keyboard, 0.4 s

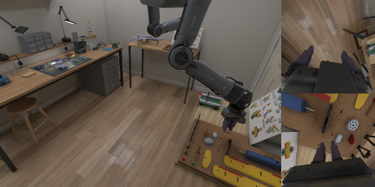R 474 612 611, 0 100 1, -100 0 -1, 22. L 391 390 1433, 0 100 0, 38 0 -92, 94. Base. Camera 1534, 1 55 84, 100 -1 0

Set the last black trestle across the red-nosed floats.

R> a5 f5 s57 e24
